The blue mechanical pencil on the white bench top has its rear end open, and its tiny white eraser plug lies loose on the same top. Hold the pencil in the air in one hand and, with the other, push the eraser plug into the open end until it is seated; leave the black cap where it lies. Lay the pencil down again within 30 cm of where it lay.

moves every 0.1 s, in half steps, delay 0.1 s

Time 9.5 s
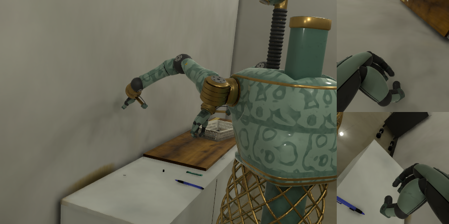C511 R536588594489599509435500424013t514521591i514558591m505537562e597515593 L458569625446576535471523407007t515474590i515447591m505464563e515514564

R497502503499498498500 L519534509508526498500
R499502502 L514522505506518498500
R501502502 L511514501504512499500
R502500499
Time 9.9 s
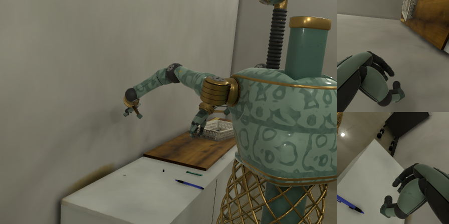C511 R535589595490599509436500423013t514521591i514558591m505537562e595517593 L461577628455574549455528415007t515474590i515447591m505464563e509522563

hold
hold
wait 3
L505498497
R505500497 L507498496
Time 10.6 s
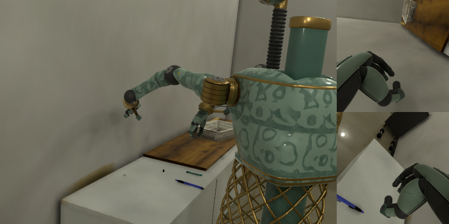C511 R535589595490599509436500423013t514521591i514558591m505537562e595517593 L462578628456574551453529417007t515474590i515447591m505464563e508523563

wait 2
R503498497
hold
R503502497
R503510497e496518499 L505508497e500520500
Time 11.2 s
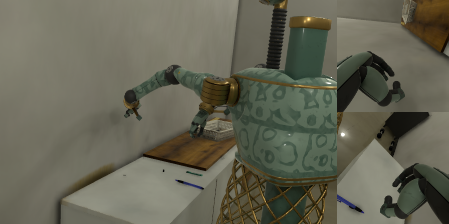C511 R535589595490599509436500423013t514521591i514558591m505537562e595517593 L462578628456574551453529417007t515474590i515447591m505464563e509523563

R504520499e496528499 L505520497e500534500
R502530499e496540499 L503532497e498544501
R501542498e496548501 L503540497e496550499
R503548497e496554501 L503546497e493554498
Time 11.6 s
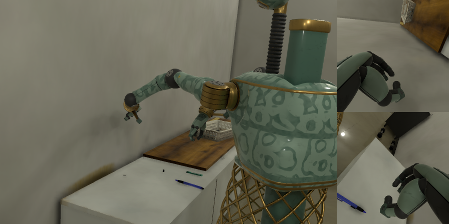C511 R535593595490599509436500423013t514521591i514558591m505537562e595521593 L462582628456574551453529417007t515474590i515447591m505464563e509528563

R504546499e496552499 L503546497e495554497
R504544499e496552499 L503544497e496556499
R503546497e498552501 L503542497e498556499
R503544497e498552501 L503542497e496554499
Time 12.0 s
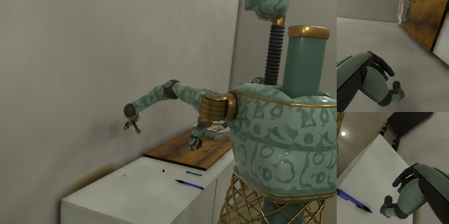C511 R535604595490599509436500423013t514521591i514558591m505537562e595531593 L462593628456574551453529417007t515474590i515447591m505464563e509538563

R502542499e496550499 L503542497e496552499
R502534499e496544499 L503534497e498546499
R503538497e498546499 L504536499e498548499
R503542497e498550501 L503540497e496550499
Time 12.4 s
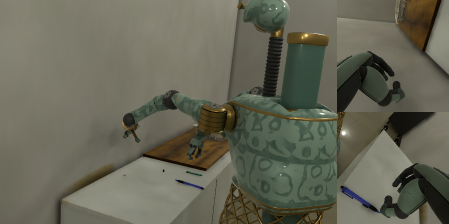C511 R535613595490599509436500423013t514521591i514558591m505537562e595541593 L462602628456574551453529417007t515474590i515447591m505464563e509547563

R504542499e498548501 L503540497e496550499
R502538499e498546499 L503538497e498548499
R501538498e498546499 L503538497e498548499
R501538498e498546499 L503538497e498548499
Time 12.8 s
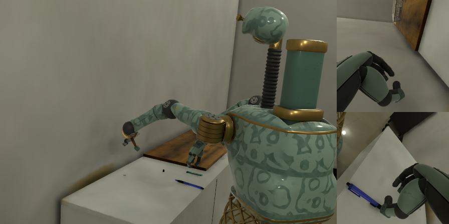C511 R535622595490599509436500423013t514521591i514558591m505537562e595550593 L462611628456574551453529417007t515474590i515447591m505464563e509556563

R504540499e498546501 L504538499e498548499
R504536499e498544501 L504534499e498544499
R501530498e498540499 L503530497e498542499
R501522498e499534498 L503522497e499536498
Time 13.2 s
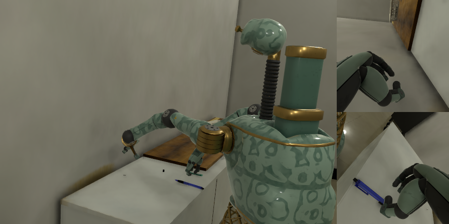C511 R535631595490599509436500423013t514521591i514558591m505537562e595558593 L462619628456574551453529417007t515474590i515447591m505464563e509564563

R503512497 L503510497
hold
L503500497
hold
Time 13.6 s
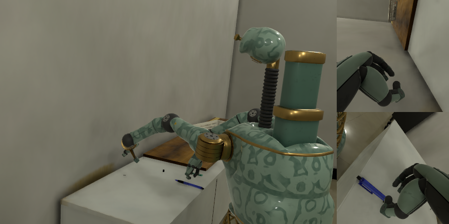C511 R535634595490599509436500423013t514521591i514558591m505537562e595562593 L462622628456574551453529417007t515474590i515447591m505464563e509568563

hold
R502502499
R502508499498500499500
R501514498497500497500
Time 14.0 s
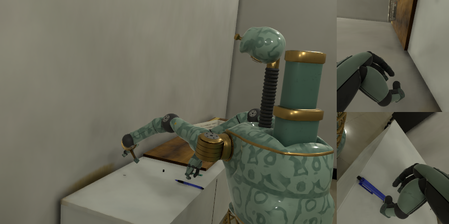C511 R535634595490599509436500423013t514521591i514558591m505537562e595562593 L462623628456574551453529417007t515474590i515447591m505464563e509568563

R501524498497502495500
R504532499495502495500
R503532497495500495500
R501526498
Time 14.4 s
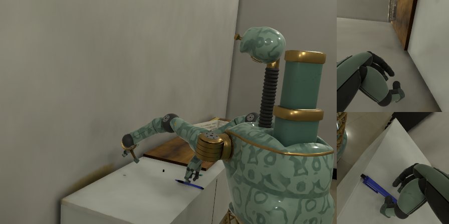C511 R535638595493600506435500424013t514521591i514558591m505537562e593567592 L462623628456574551453529417007t515474590i515447591m505464563e509568563

R504518499
R504510499
hold
hold
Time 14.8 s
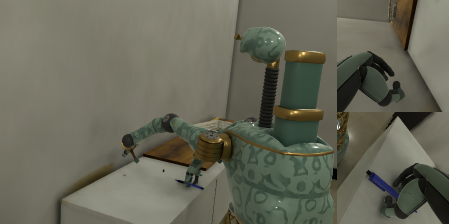C511 R535643595495600504436500424013t514521591i514558591m505537562e592571592 L462622628456574551453529417007t515474590i515447591m505464563e509568563

Ri500500501
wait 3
Rt500504500i500497501
Rt500505500i500496501
Ri500496501
Ri500496501
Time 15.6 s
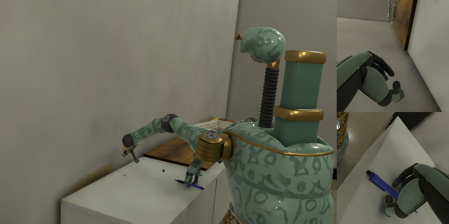C511 R535643595495600504435500424010t514524590i514556591m505537562e592571592 L462623628456574551453529417007t515474590i515447591m505464563e509568563

Ri500496501
Rt500501500i500496501
Rt500502500i500496501
Ri500496501
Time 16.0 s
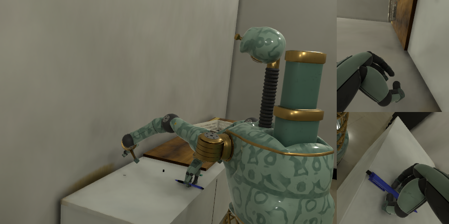C511 R535643595495600504435500424005t514526590i515551591m505537562e592571592 L462623628456574551453529417007t515474590i515447591m505464563e509568563

Rt500503500i500496501
Rt501499500i500500501
Rt501501499i500499499m500500499
Rt501503498i501498498m500500497
